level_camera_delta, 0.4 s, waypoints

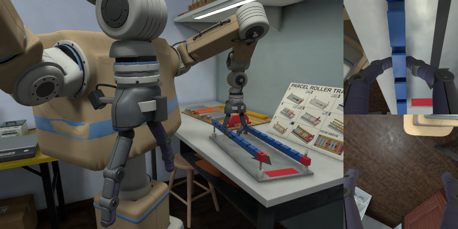R -46 183 309, 0 100 0, 49 0 87, 126, tips 0 -74 146, 0 74 147. L 255 335 942, -2 100 0, 98 2 20, 13, tips 0 13 145, 0 -16 145. Base. Camera 428, -1 24 97, 100 3 0

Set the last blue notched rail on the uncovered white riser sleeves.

R500500501500500500500i500500500 L498501498500500500487t500475486i500540474 B500499500
